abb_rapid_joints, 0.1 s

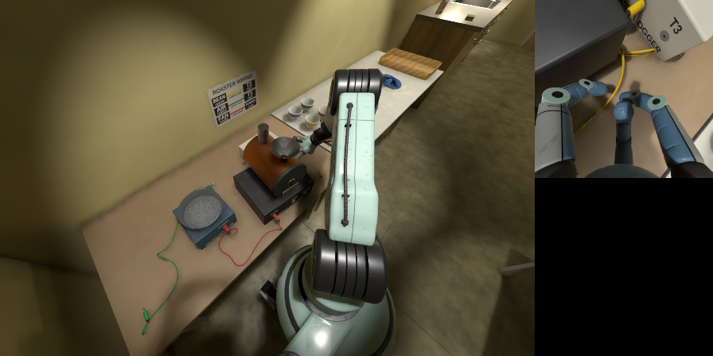R joints 54 56 88 60 46 -36, 411 -393 49, 47 27 -84, 41 -91 -6, 22, tips 0 -34 140, 1 1 142, 18 -10 95. Torso joints 281. Base. Camera 25 160 772, 42 -40 -82, -68 -73 0
MoveAbsJ [54.5,55.6,88.1,60.1,46.3,-35.7], vmax, fine, tool0;
g_MoveTo 21.5;
Set_thumb [0.0,-34.4,140.0];
Set_index [0.9,0.7,141.6];
Set_middle [17.9,-10.5,95.3];
Set_torso [281.5];
Set_base [0.0,0.0,0.0];

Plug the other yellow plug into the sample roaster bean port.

MoveAbsJ [54.1,55.8,88.0,60.5,46.0,-35.8], vmax, fine, tool0;
g_MoveTo 21.0;
Set_thumb [0.0,-34.3,140.2];
Set_index [0.9,0.2,141.9];
Set_middle [17.8,-10.6,95.5];
Set_base [-0.1,-0.3,0.0];
